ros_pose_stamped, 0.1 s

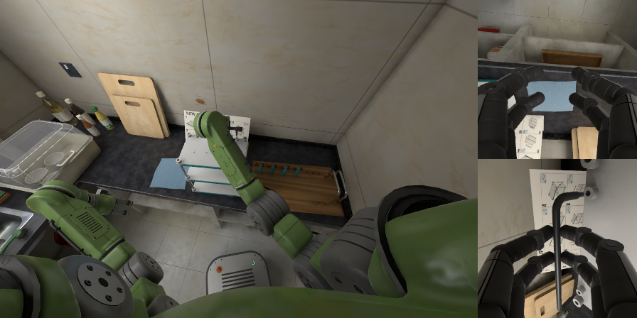R 644 -30 391, 68 -20 -71, -68 19 -70, 5, tips 19 -10 146, 18 10 146, -18 10 146, -18 -10 146. L 398 434 247, 22 -5 -97, 26 96 1, 32, tips 18 24 146, 18 -24 147, -18 -24 146, -18 24 146. Base. Camera 105 -10 899, 57 -9 -81, -16 -99 0
right_pose: {position: {x: 0.6435, y: -0.0300, z: 0.3909}, orientation: {x: -0.558, y: 0.738, z: -0.305, w: 0.227}}
right_gripper: {position: 0.0048}
right_thumb: {thumb_x: 0.0185, thumb_y: -0.0103, thumb_z: 0.1463}
right_index: {index_x: 0.0184, index_y: 0.0105, index_z: 0.1464}
right_middle: {middle_x: -0.0184, middle_y: 0.0105, middle_z: 0.1464}
right_ring: {ring_x: -0.0184, ring_y: -0.0103, ring_z: 0.1460}
left_pose: {position: {x: 0.3977, y: 0.4341, z: 0.2469}, orientation: {x: 0.132, y: 0.985, z: -0.012, w: 0.115}}
left_gripper: {position: 0.0320}
left_thumb: {thumb_x: 0.0183, thumb_y: 0.0236, thumb_z: 0.1464}
left_index: {index_x: 0.0184, index_y: -0.0243, index_z: 0.1469}
left_middle: {middle_x: -0.0184, middle_y: -0.0238, middle_z: 0.1463}
left_ring: {ring_x: -0.0184, ring_y: 0.0235, ring_z: 0.1462}
base: {forward: 0.0000, left: 0.0000, turn_left: 0.000}

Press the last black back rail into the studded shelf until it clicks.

right_pose: {position: {x: 0.6437, y: -0.0303, z: 0.3910}, orientation: {x: -0.557, y: 0.738, z: -0.304, w: 0.229}}
right_gripper: {position: 0.0000}
right_thumb: {thumb_x: 0.0185, thumb_y: -0.0054, thumb_z: 0.1445}
right_index: {index_x: 0.0184, index_y: 0.0021, index_z: 0.1426}
right_middle: {middle_x: -0.0184, middle_y: 0.0021, middle_z: 0.1430}
right_ring: {ring_x: -0.0184, ring_y: -0.0030, ring_z: 0.1433}
left_pose: {position: {x: 0.3978, y: 0.4342, z: 0.2468}, orientation: {x: 0.132, y: 0.985, z: -0.011, w: 0.115}}
left_thumb: {thumb_x: 0.0183, thumb_y: 0.0237, thumb_z: 0.1464}
left_index: {index_x: 0.0184, index_y: -0.0244, index_z: 0.1468}
left_middle: {middle_x: -0.0184, middle_y: -0.0239, middle_z: 0.1462}
left_ring: {ring_x: -0.0184, ring_y: 0.0230, ring_z: 0.1462}
